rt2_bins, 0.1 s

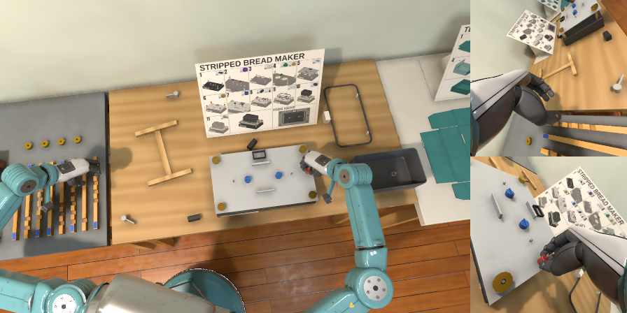R 634 -278 112, 0 0 -100, 61 80 0, 4, tips 15 37 124, 25 59 126, 6 53 124. L 419 402 143, 0 0 -100, -83 56 0, 35, tips 15 -22 124, 24 -72 125, 6 -72 125. Base. Camera 268 -124 1195, 31 8 -95, 26 -97 0

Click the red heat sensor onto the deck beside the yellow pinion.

0 128 127 128 128 128 128 255 129 129 127 128 128 128 128 128 128 128 128 128 128 128 128 163 128 128 128 128 128 128 128 128 128 128 128 128
